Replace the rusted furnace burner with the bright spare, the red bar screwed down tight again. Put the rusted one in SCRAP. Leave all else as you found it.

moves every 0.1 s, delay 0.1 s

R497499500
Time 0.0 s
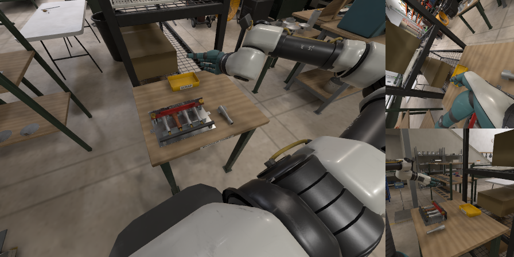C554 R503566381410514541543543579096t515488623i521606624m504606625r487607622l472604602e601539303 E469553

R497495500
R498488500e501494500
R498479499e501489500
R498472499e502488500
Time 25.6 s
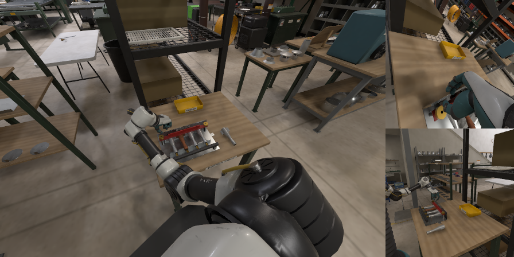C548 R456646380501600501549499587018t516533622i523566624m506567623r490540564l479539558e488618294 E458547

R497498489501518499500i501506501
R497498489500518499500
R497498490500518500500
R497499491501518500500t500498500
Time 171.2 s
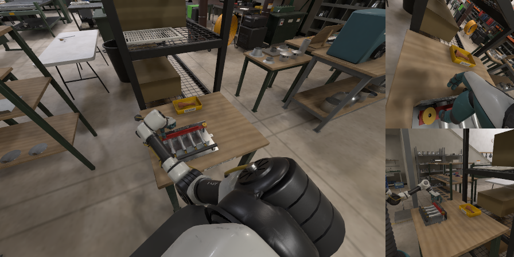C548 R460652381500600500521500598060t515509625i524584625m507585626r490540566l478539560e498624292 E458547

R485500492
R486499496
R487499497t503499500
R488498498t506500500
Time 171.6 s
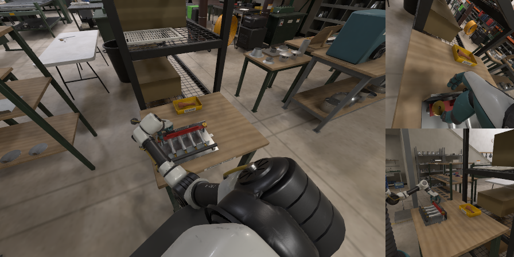C548 R456653379500600500521500598060t510509624i524584625m507585626r490540566l478539560e495624290 E458547

R488498499t509501500
R488498500t511502501
R488497500t512504501
R486496498t514506501
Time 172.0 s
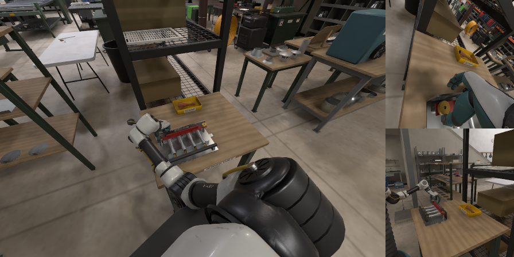C548 R453653378501600500520500598065t508505623i524584625m507585626r490540566l478539560e492623290 E458547

R486495496t508507500
R493489497t500503500
R502483498t495500500
R505485499t494499500
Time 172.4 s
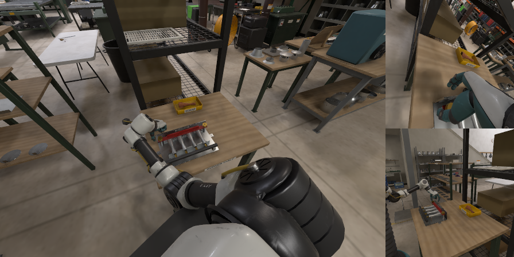C548 R448652377500600500521500598059t521511624i524584625m507585626r490540566l478539560e489621289 E458547

hold
Rt498499500
hold
hold
hold
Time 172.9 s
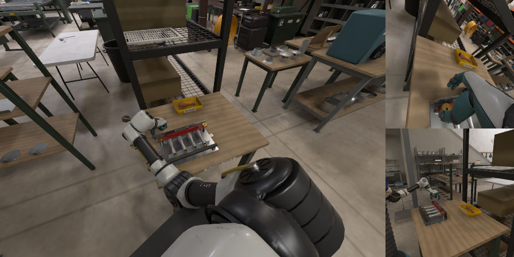C548 R449648377500600500521500598060t515509624i524584625m507585626r490540566l478539560e489621290 E458547

R500497496501506500500t500506500i500494500m500494500
R501497494502513499500t500512500i500488500m500488500
R501496492502517498500t500512500i500488500m500488500
R501496492503518498500t500506499i500497500m500497499l501500499
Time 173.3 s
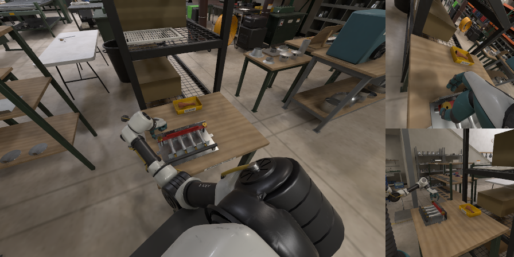C548 R450648376501600502532498595045t515517625i524576625m507577626r490540566l478539560e488620289 E458547

R501496492503519498500t500502500i500497500m500497500l501500500
R502497492503519498500t500505499i500497500m500496499l500500499
R502496493503518498500t501515497i499491499m499490498r500500497l500501498
R502496493502518498500t500504500i500498500m500498500r500501500l500501500
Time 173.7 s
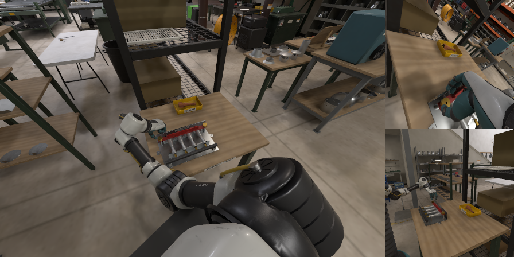C548 R451647374504600505555493583033t515523624i524571625m507571625r490540566l479539559e484618288 E458547

R501498493502518498500t500496501i500502500m500502501r500500501l500500501
R501499493503517499500
R501505494502514499500
R501509496501511499500m500501500
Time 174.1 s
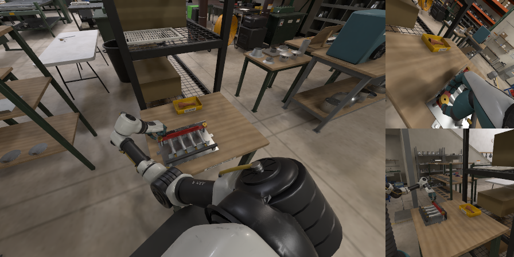C548 R451647371508599507574489567033t515523624i523571625m506571625r490540566l478539560e480615290 E458547

R501513498501508499500l501500500
R500513499501505499500
R500508499
R500502499500501500500
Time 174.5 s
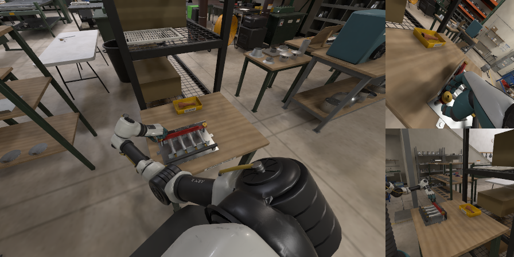C548 R451653371510599507580487559034t515522624i523571625m506571625r490540566l479539560e479613292 E458547

hold
hold
Rt500505500i500496500m500496500
hold
Rt500505500i500496500m500496500
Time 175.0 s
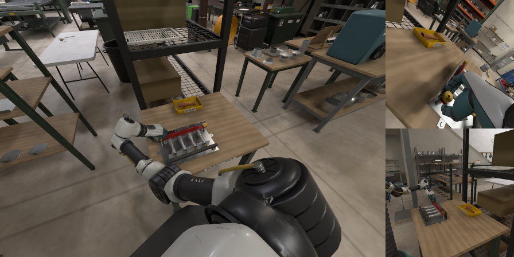C548 R451653371510599507580487558033t515523624i523571625m507570625r490540566l479539560e479612292 E458547

R500498498t500504500i500496500m500501500
Rt500504500i500496500m500501500
Rt500504500i500498500
Rt500504500i500501500
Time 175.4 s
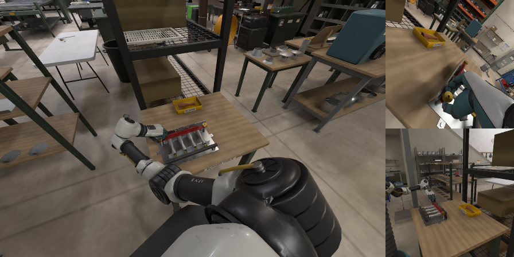C548 R451653371510599507580488558023t515529624i524567626m507568625r490540566l479539560e479613292 E458547

Rt500505498i500496499m500497499
Rt501517494i499489497m499491497r500500498l500500498
Rt503528488i498483494m499485494r500500497
Rt503530487i497482494m499484494l501500497
Rt502523492i498487496m500488496r500500497l501501497
R500498498500501500500t501520493i498488497m500490497r500500497
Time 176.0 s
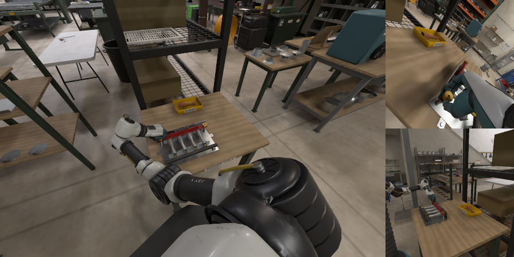C548 R451653371510599507580488558018t516532624i524565625m506566625r490540564l479539557e479613292 E458547

R500498499500506501500m500490496r500500497l500500498
R500498499499512502500r500500497l500500498
R500498499499516502500
R500498499499517502500t503521493r500501497l500501498
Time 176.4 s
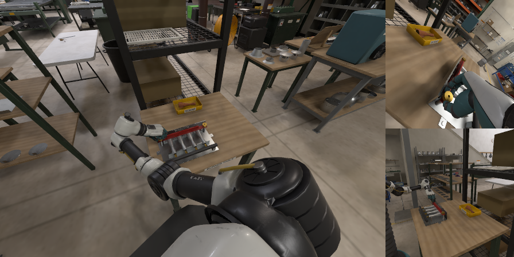C548 R451653371509599505586490549019t514532624i525565625m506566625r490540560l479540554e478610294 E458547

R500498498499517503500t505524491i497487496m499488495l500501498
R500498498499517503500t507527489i497486495m499486494r500501498l500501498
R501498498499517503500t508530487i496484494m499485494r500501498
R501498498499516502500l500501499
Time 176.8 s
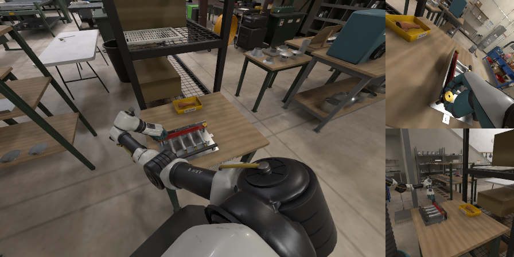C548 R451653371506600502596493527017t513532624i525564625m506566624r490541557l478541552e475604300 E458547

R500498497499511501500r500501499
R500498497r500502499
hold
hold
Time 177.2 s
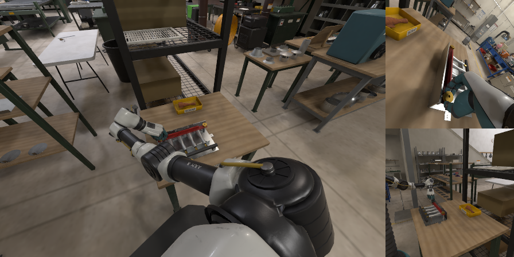C548 R451653371505600501599495515017t512532624i524564625m505565624r490543556l478542551e473599304 E458547

R500498498500500500500
Rt509530486
hold
hold
Rt506519494i498490497m500492497
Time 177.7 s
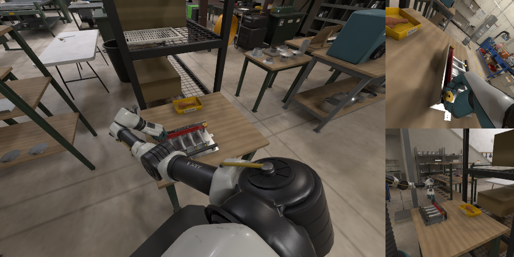C548 R451653371506600501599494516018t513532624i524564625m505565624r490543556l478542551e473598304 E458547

Rt501503500i500498500m500498500
Rt500498500i500502500m500502500
Rt500497500i500504500m500504500
R500498498t500492500i499507500m500507500r500499501l500499501
Rt502491500i499507500m501507500r500499502l500500503
Rt502494500i499504500m501502500r500498506l501498505
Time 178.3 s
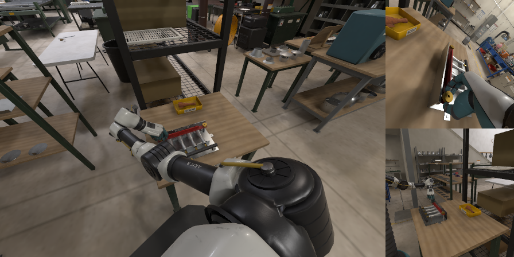C548 R451653371506600501599494515029t513526624i524570625m505571625r490542556l478541552e473598304 E458547

Ri500501500r500499504l500499503
R500498499500498500500i500499500r500497504l501498504
R500498498500494500500r500498503
R500499497501489499500m500500501r500499503l501499503
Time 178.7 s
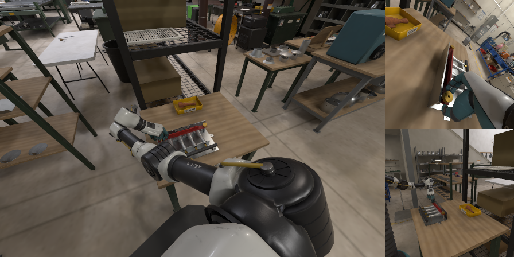C548 R451653371505600501598495517035t514522624i524572625m506572625r491540562l478539557e473599304 E458547

R500499496501485498500
R499498497501483497500r500500502l500500502
R499498498502482497500r500500502
R500499498502482497500r500501501
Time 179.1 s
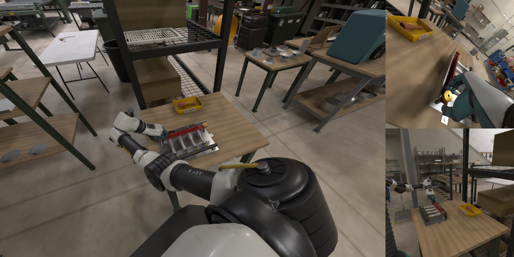C548 R451653371508600503592492537035t514522624i524572625m506572626r491539565l479539559e475605299 E458547

R500499498501484498500r499501501
R500498499501487499500
R500498500501491499500m501501500
R500499499501495499500
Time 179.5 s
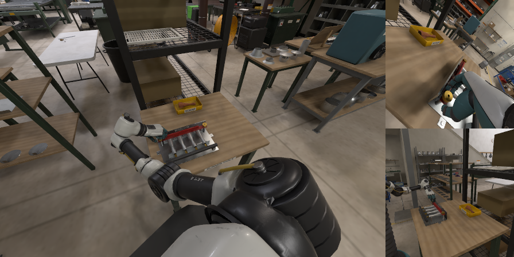C548 R451653371509599507582489556034t514522624i524572625m506570625r490540566l479539560e478611293 E458547

R500499499m501502500
R500499498500499500500
Rm500502500
hold
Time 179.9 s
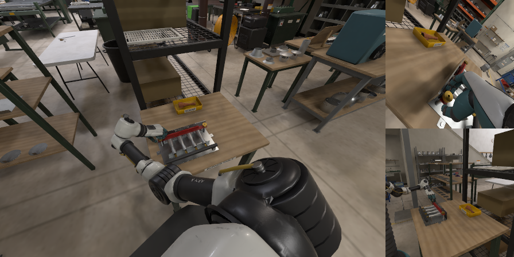C548 R451653371510599507580488558035t514522624i524572625m507571625r490540566l478539560e479613292 E458547

R501499499t501503500i500497500m500498500
Rt501504500i500495500m500496500
hold
Rt500504500i500495500m500496500
Ri500495500m500496500
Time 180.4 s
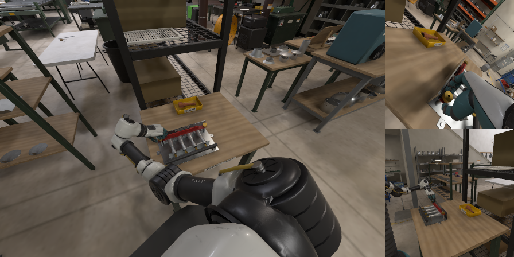C548 R451653371510599507580488558028t515525624i524568625m507568625r490540566l478539560e479613292 E458547

Rt500503500i500499500m500496500
Rt500503500i500501500m500501500
Rt500504500
Rt500507498i499493498m499495498l500500499
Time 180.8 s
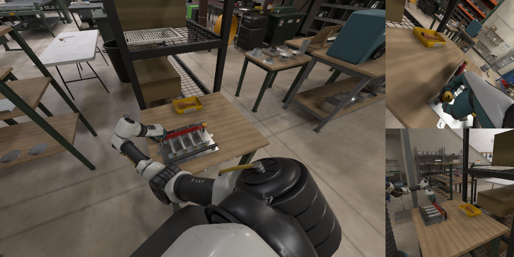C548 R451653371510599507580488558023t515528624i524567626m507566625r490540566l478539560e479613292 E458547

Rt502518494i498486496m499487495r500500497l501500497
Rt503529488i497480494m499481493
Rt504529488
Rt504530488r500500497l501501497
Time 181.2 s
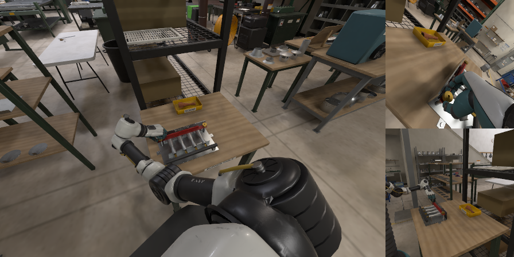C548 R451653371510599507580488558019t515531624i524565625m506565625r490540564l479539558e479613292 E458547

R499498498500505501500
R499498499499512502500r500500497
R500498499499516502500i497482493r500501497l500500498
R500498499499517502500
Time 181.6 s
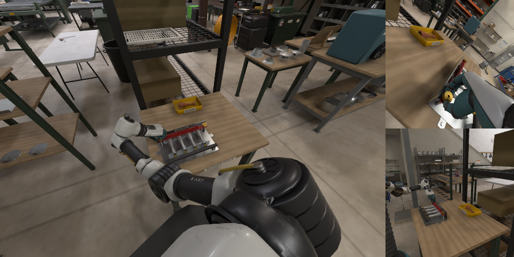C548 R451653371509599506584489553018t513531624i524564626m506564625r490540561l479540555e478611294 E458547

R500498498499518503500t507530487i497483494m499483492r500501497l500500498
R500498498499518503500
R501498497499517502500
R501499496498517502500t509529488i498485495r500501499l500501499
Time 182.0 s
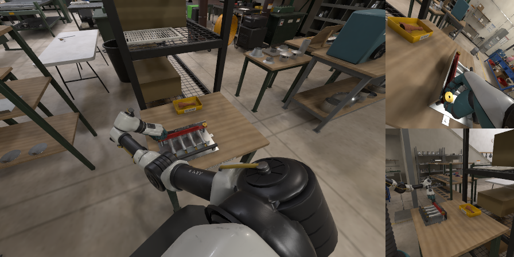C548 R451653371507600503595493531018t512531624i524562625m507565625r490541558l479540553e475604299 E458547

R501499496499512502500
R500499496499506501500
Rt509530487i497487495m498482492r500501499l500501499
R500499496
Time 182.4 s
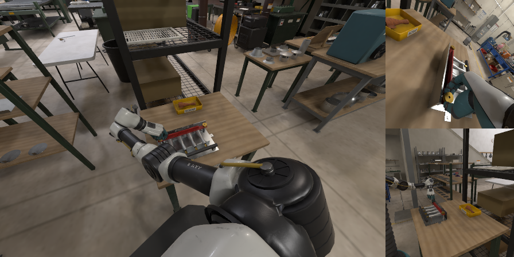C548 R452653371505600501599495516017t512531624i525561625m507565625r490542557l478541552e474599303 E458547

hold
R500498498500500500500
hold
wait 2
R500498498500500500500
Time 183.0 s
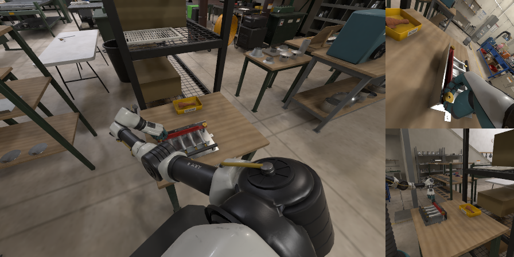C548 R452653372505600501598495517017t513531624i525561625m506565625r490542556l478542551e473599304 E458547

hold
Rt509530487m500481491r499501500
hold
R500498498500500500500
R500498499
hold
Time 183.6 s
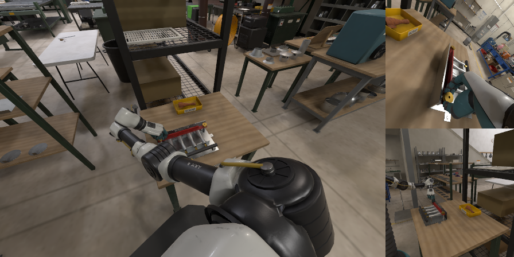C548 R452653372505600501598495517017t515531624i525561625m508565625r490543556l478542551e473599304 E458547

hold
Rt508527488i497488495m498483492
Rt504513496i498494498m499492497
Rt500499500i500501500m500501500
Rt500498500i500503500m500503500
Rt500496500i500504500m500504500
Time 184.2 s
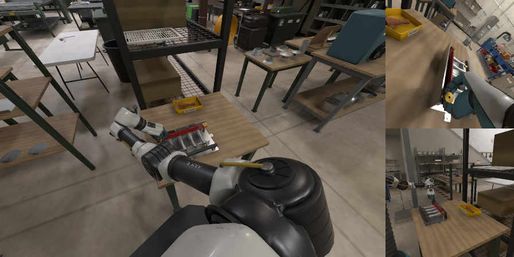C548 R452653372505600501598495517020t514529624i524562625m508567626r489543556l478542551e473599304 E458547

Rt501492500i500509500m500507500r500499502l500499501
Rm499506499r500500504l501498505
Rt500496501m499502500r500499505l500499504
Ri499501500m499499500r500499503l501498504
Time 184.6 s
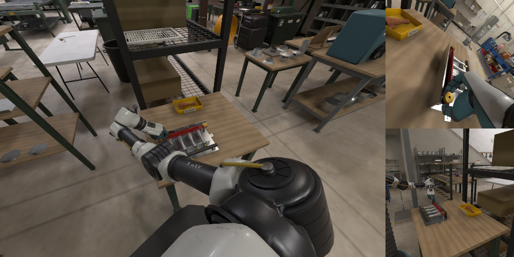C548 R452653372505600501598495517035t515522624i525571625m507573625r490542559l478540554e473598304 E458547

R500499497500498500500r501497504l501498503
R500499496500494499500l501499503
R500499495501488498500r500499503
R500499496501484498500r500500502
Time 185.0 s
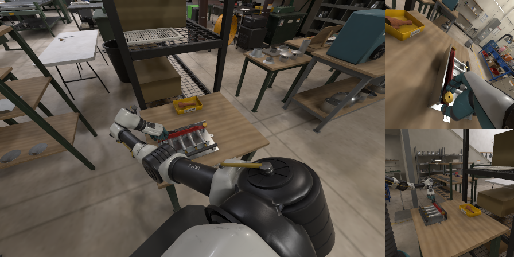C548 R452653371506600501597494522035t515522625i524571625m507572625r490540564l479538558e474600303 E458547

R500499497501482498500l500500501
R500498498502481497500r500500502l500500501
R500498498502483497500l500500501
R499499499501485498500
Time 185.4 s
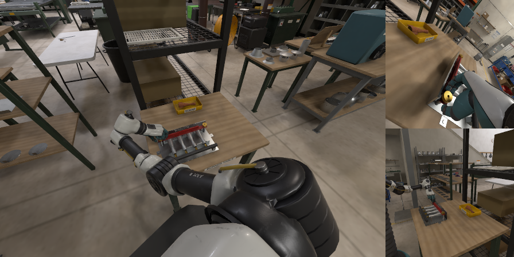C548 R452653371509599505588490546034t515522625i524571625m506571625r490540566l478539559e477608297 E458547

R499499500501489499500
R500500500501492499500
hold
R501499499500498500500m500503501
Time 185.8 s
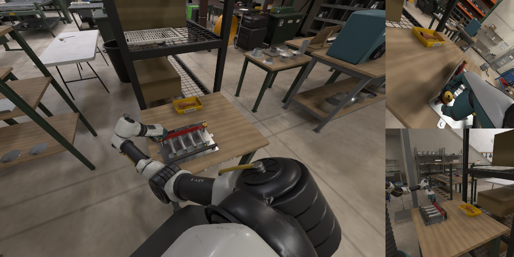C548 R452653371510599507581488558033t515522625i524571625m506569625r490540566l478539559e479612293 E458547

Rm500504501
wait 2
Rt500507500i500496501m500497501
Rm500496501
Ri500495500m500496500
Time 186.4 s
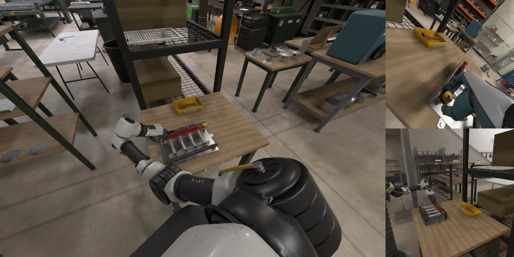C548 R452653371510599507580488559032t515523625i524571625m506569625r490540566l478539559e479613292 E458547

R500499498t500506500i500493500m500494500
Rt500501500i500493500m500494500
Rt500503499i500498499m500499499
Rt502516495i499492497m500493496r500501498l501501499
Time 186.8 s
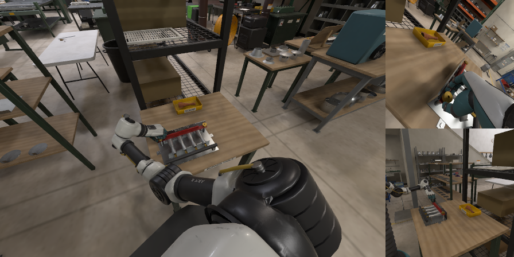C548 R452653371510599507580488558022t515528625i524565626m506564626r490540566l478539559e479613292 E458547

Rt503529489i498487495m499488494r500500497l501500497
Rt504535485i497483494m499484493
Rt504533486i497482494r500500497l501500497
R500498499500502500500r500500497
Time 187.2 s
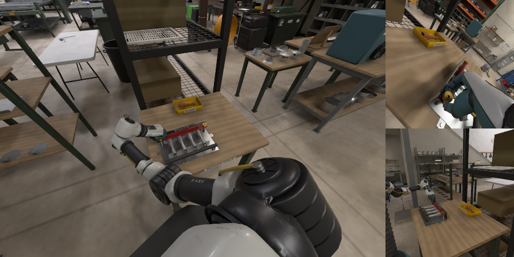C548 R452653371510599507580488559018t514531624i524565626m506564625r490540564l479539557e479613292 E458547

R500498499500508501500m500484493r500500497l501501498
R500498499499513502500i497482493r500500497l500500498
R500498499499516502500
R500498499499517502500t507532486r500501497l500500498
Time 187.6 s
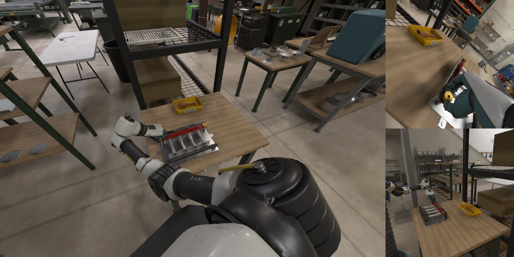C548 R452653371509599506586489551018t513531624i524564625m506564625r490540560l479540554e478610294 E458547

R500498499499518503500
R500498498499518503500
R500498498499517503500t512532486i497484495r499501498l500501499
R500498497499515502500
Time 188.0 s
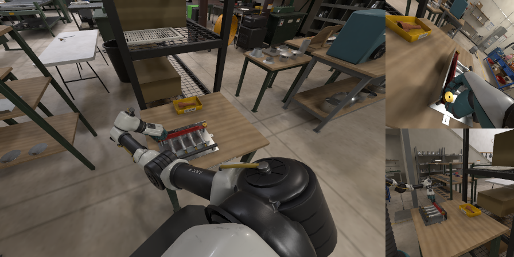C548 R452653371507600503595493529017t508531624i524563625m507565625r491541558l479540552e475604300 E458547

R500497497499509501500t515532486i497485495m498482492
hold
Rt516533486r500502499l500501499
hold
